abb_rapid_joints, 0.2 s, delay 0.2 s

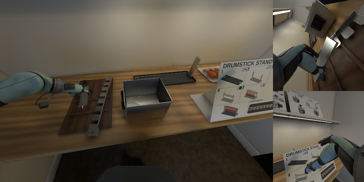R joints -21 68 89 130 111 -97 100, 310 -483 1242, 71 31 -63, 60 -73 33, 81, tips 13 -10 103, 18 89 104, 3 90 105. L joints 41 90 -34 115 119 -49 -33, 480 284 967, 31 1 -95, -32 94 -10, 22, tips 13 -15 104, 12 -61 105, 5 -37 53. Torso joints 222. Base. Head 0 38. Camera 156 0 1345, 69 0 -73, 0 -100 0
T_ROB_R: MoveAbsJ [-20.7,67.7,89.3,129.8,111.2,-97.4,99.6], vmax, fine, tool0;
T_ROB_R: g_MoveTo 80.6;
T_ROB_R: Set_thumb [12.6,-10.4,103.3];
T_ROB_R: Set_index [17.8,89.0,104.3];
T_ROB_R: Set_middle [3.4,89.6,105.3];
T_ROB_L: MoveAbsJ [41.4,90.2,-34.0,115.4,119.3,-49.1,-33.4], vmax, fine, tool0;
T_ROB_L: g_MoveTo 21.9;
T_ROB_L: Set_thumb [13.1,-15.0,104.4];
T_ROB_L: Set_index [12.2,-61.5,105.1];
T_ROB_L: Set_middle [5.4,-37.5,53.0];
Set_torso [221.7];
Set_base [0.0,0.0,0.0];
Set_head [-0.1,38.0];

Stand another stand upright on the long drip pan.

T_ROB_R: MoveAbsJ [-20.8,67.6,89.4,129.8,111.2,-97.4,99.5], vmax, fine, tool0;
T_ROB_R: Set_thumb [12.6,-10.3,103.3];
T_ROB_L: MoveAbsJ [51.3,83.7,-38.9,109.7,115.1,-50.7,-11.7], vmax, fine, tool0;
T_ROB_L: g_MoveTo 6.4;
T_ROB_L: Set_thumb [14.3,-37.1,98.5];
T_ROB_L: Set_index [15.4,-40.9,99.4];
T_ROB_L: Set_middle [5.4,-37.1,53.4];
